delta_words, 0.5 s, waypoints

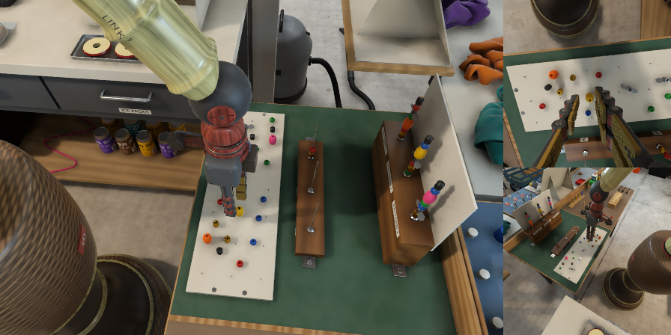R -40 599 341, 1 100 1, 16 -1 99, 27. Camera 665, 0 82 57, 100 1 0

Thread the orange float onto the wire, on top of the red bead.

R left 50 down 4 near 56 cw 2
